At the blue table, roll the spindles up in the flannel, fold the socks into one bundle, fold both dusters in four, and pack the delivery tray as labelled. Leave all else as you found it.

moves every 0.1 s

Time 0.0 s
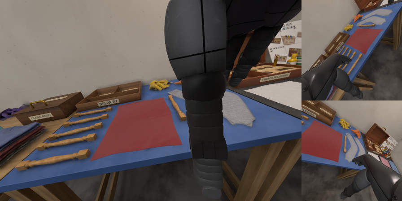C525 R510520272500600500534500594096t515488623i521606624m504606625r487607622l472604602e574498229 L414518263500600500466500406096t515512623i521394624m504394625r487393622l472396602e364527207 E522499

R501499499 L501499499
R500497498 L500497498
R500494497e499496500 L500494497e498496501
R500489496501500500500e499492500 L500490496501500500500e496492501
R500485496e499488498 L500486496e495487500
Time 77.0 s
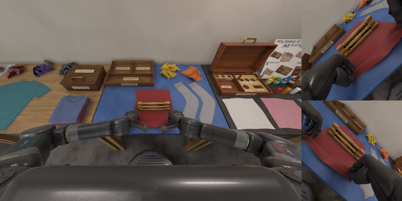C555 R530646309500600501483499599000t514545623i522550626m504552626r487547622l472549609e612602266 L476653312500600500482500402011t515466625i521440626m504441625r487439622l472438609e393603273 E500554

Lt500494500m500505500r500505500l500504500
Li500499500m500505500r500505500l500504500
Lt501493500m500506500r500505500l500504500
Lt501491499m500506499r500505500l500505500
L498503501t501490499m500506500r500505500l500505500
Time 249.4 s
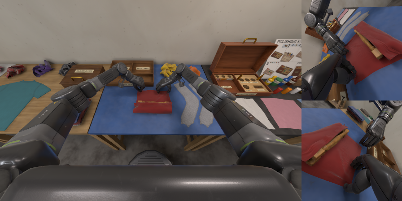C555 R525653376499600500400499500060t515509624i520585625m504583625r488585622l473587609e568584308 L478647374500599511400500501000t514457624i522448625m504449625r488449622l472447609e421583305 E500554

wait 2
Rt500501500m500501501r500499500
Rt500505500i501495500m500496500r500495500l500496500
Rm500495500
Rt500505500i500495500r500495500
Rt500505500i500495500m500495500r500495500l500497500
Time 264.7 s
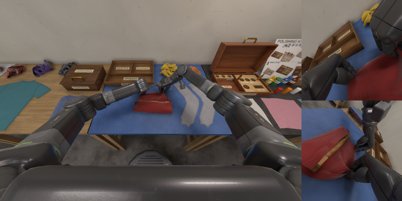C555 R524649372500600508400500501000t517544625i521557625m503550627r488547622l473548610e581587303 L487652371500600500517500401000t512460624i520449626m503449626r487453621l472451609e425594301 E500554

L502506502500495500500
hold
hold
hold
hold
L500501500t505480492
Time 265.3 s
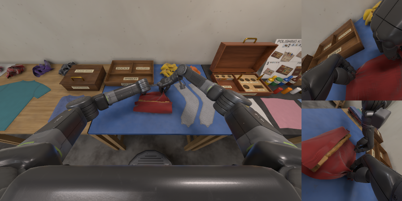C555 R524649372500600508400500500000t517544625i521557625m503550627r488547622l473548610e581587303 L487653372500600501520501402000t512460624i520449626m503449625r487453621l472451609e428594301 E500554

L499501501t504489496i501506498m501500499r499494501l499494501
L499502502t503507499i501490500m500486500r499484501l498484501
L499502502t503520501i501481501m500481501r500476501l499476501
L499501502t503522500i500476499m500483500r500482500l501479499
L499501502i500477500m501484500r502492499l502488499
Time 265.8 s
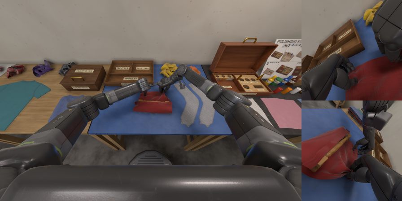C555 R524649372500600508400500500000t517544625i521557625m503550627r488547622l473548610e581587303 L487653374500600501520501402031t515477624i521432625m504432625r487430622l472427610e428594302 E500554

L499502502t500510499i500483498m501487499r501494499l502494499
L499501502t500506500i500489499m500489500
L499501501m500493500
L499501501t500499500i500496500m500495500r500499500l500501500
L499501502t501488499i500505501m500502500
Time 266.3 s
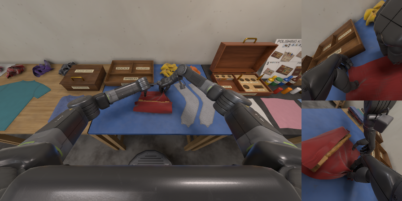C555 R524648372500600508400500500000t517544625i521557625m503550627r488547622l473548610e581587303 L487653375500600500520500402050t515483624i521417624m504420624r488426622l473424610e429594302 E500554

L498501502t501480497i500511501m500506500
Lt502478496i500513500m500507500
Lt501485496m500505500r500501500
Lt500494499i500506499m500504500r500504500l500503500
Lt499502501i500502500r500505500l500504500
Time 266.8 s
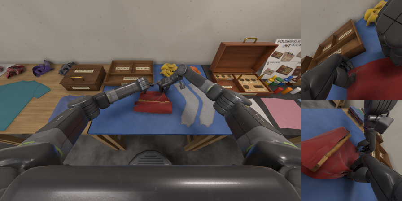C555 R524649372500600508400500500000t517544625i521557625m503550627r488547622l473548610e581587303 L487653376500600501520501402016t516460620i521430624m504428624r488428622l473426610e429594302 E500554

Lt499506503i500500501l500504500
Lt499507503i500499501m500501501r500503500l500503500
Lt500506502i500498501r500502500l500503500
Lr500503500
Lt500503501
Ll500501500
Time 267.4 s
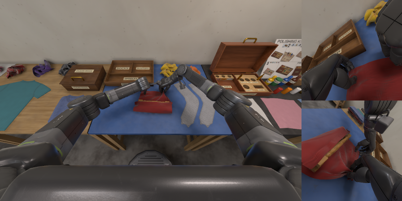C555 R524649372500600508400500500000t517544625i521557625m503550627r488547622l473548610e581587303 L487653376500600501520501402024t515468623i521430625m504430625r488434622l473431610e429594302 E500554

L499499498t500503501i500498500r500499500
L498494497501501500500t500508501i500495500m500496500r500494500l500495500
L496486496502503500500t500514501i500493501m500493501r500489500l500489500
L495478493503505500500t500515500i500493500m500492500r500489500l500488499e483491501
L493474488504507500500r500492500
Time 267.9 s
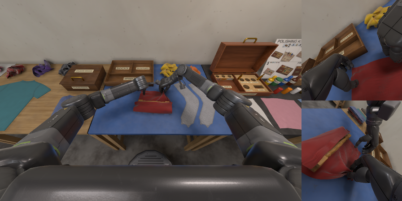C555 R524649372500600508400500500000t517544625i521557625m503550627r488547622l473548610e581587303 L485647373500600504515504401046t515483624i521422625m504422625r488423622l472420609e424592302 E500554

L489476482507509501500
L485479477509510502500i500499500l500499500
L484482474510511501500
L484484471510511501500
L486488468510510502500
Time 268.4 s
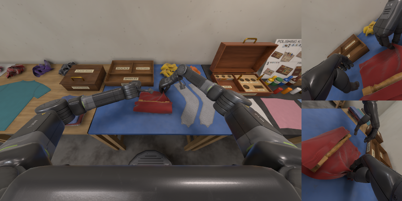C555 R524649372500600508400500500000t517544625i521557625m503550627r488547622l473548610e581587303 L478637361500598522496522402050t515486624i521421625m504421625r488420622l472418609e406590295 E500554

L489493467510509502500e472499481
L492499465510507502500e476502480
L494501466509505501500e482505480
L495502468508504501500e485506481
L496502473507504501500
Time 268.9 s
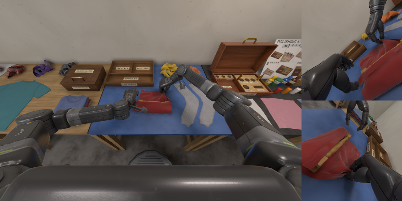C555 R524649372500600508400500500000t517544625i521557625m503550627r488547622l473548610e581587303 L474636345500592538485538409050t515486624i521421625m504421625r488420622l472418609e394592284 E500554

L497502480505503501500
L498501487503502501500
hold
hold
L501499499
hold
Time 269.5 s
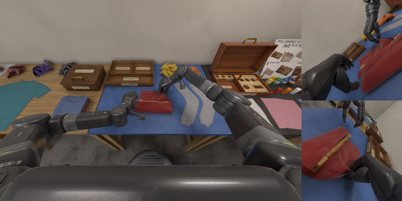C555 R524649372500600508400500500000t517544625i521557625m503550627r488547622l473548610e581587303 L473637341500591542482541411050t515486624i521421625m504421625r488420622l472418609e391593280 E500554

L500499499
L499501500
L497502501
L497503501
L497503501
L496503501
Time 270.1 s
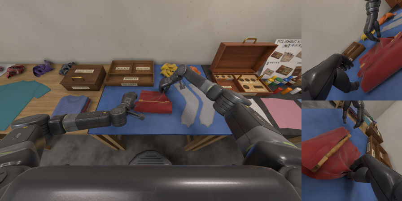C555 R524649372500600508400500500000t517544625i521557625m503550627r488547622l473548610e581587303 L472639341500591542482541411050t515486624i521421625m504421625r488420622l472418609e391593279 E500554

L496503501501500500500
L496503501
L497504501
L498504502
L499503502
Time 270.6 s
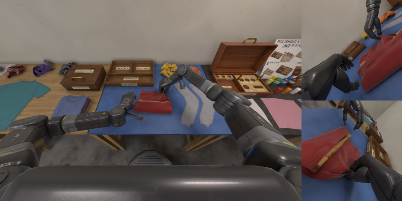C555 R524649372500600508400500500000t517544625i521557625m503550627r488547622l473548610e581587303 L470641343500591542482542411050t515486624i521421625m504421625r488420622l472418609e390594278 E500554

L500503502
L501503502
L502503502
L502503503
L502503503
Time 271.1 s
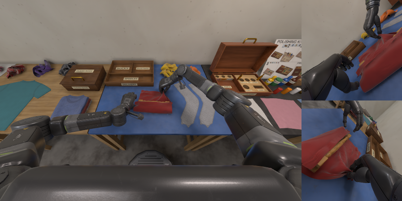C555 R524649372500600508400500500000t517544625i521557625m503550627r488547622l473548610e581587303 L470643344500591542482542411050t515486624i521421625m504421625r488420622l472418609e391595278 E500554

L503502503
L504501503
L504500503
L504500503
L504500503e504499506
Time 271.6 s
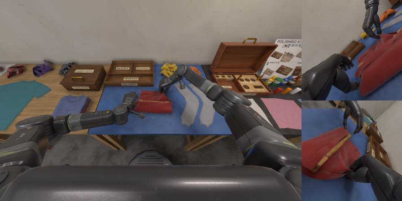C555 R524649372500600508400500500000t517544625i521557625m503550627r488547622l473548610e581587303 L472644346500591542482542411050t515486624i521421625m504421625r488420622l472418609e393596280 E500554

L504499504
L504499504
L504499503
L504499503
L504497503
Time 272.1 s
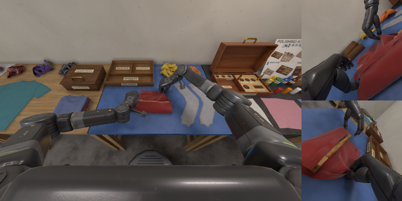C555 R524649372500600508400500500000t517544625i521557625m503550627r488547622l473548610e581587303 L474644349500591542482542411050t515486624i521421625m504421625r488420622l472418609e395595282 E500554

L503496503
L503495502
L503495502
L503494502
L502494502
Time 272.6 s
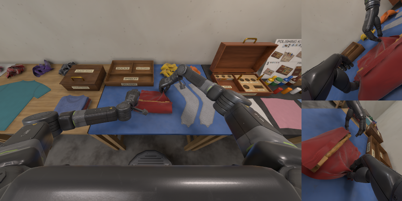C555 R524649372500600508400500500000t517544625i521557625m503550627r488547622l473548610e581587303 L476643350500591542482542411050t515486624i521421625m504421625r488420622l472418609e396595284 E500554

L502494501
L502494501
L502494501
L503494501
L504494501
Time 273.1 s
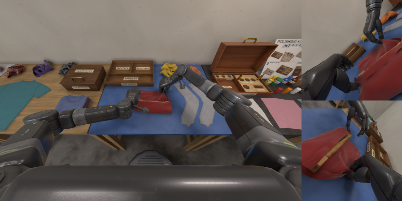C555 R524649372500600508400500500000t517544625i521557625m503550627r488547622l473548610e581587303 L477640352500591542482542411050t515486624i521421625m504421625r488420622l472418609e397594285 E500554

L504494501
L504495500
L505497499
L506498499
L506498500
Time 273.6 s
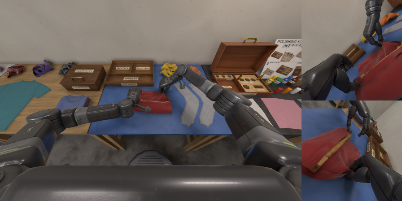C555 R524649372500600508400500500000t517544625i521557625m503550627r488547622l473548610e581587303 L479638352500591542482542411050t515486624i521421625m504421625r488420622l472418609e399595286 E500554

L506498500
L506498499
L506499499
L505499499e505499504
L505499498e504499504
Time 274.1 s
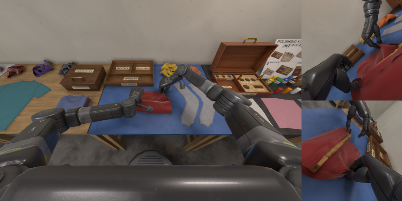C555 R524649372500600508400500500000t517544625i521557625m503550627r488547622l473548610e581587303 L482638352500591542482542411050t515486624i521421625m504421625r488420622l472418609e401595288 E500554

L506499498
L506499498
L505499499
L504499499
hold
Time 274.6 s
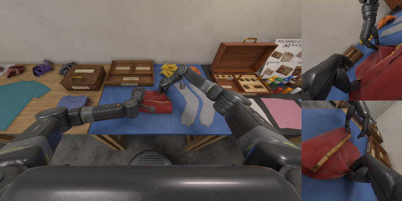C555 R524649372500600508400500500000t517544625i521557625m503550627r488547622l473548610e581587303 L485638352500591542482542411050t515486624i521421625m504421625r488420622l472418609e404596289 E500554

hold
hold
L500499498t500495500i500505500m500504500r500505500l500506500
L500500497
L499501496t500495500i500505500m500504500r500505500l500506500
L499501495t500496500i500505500m500504500r500505500l500506500
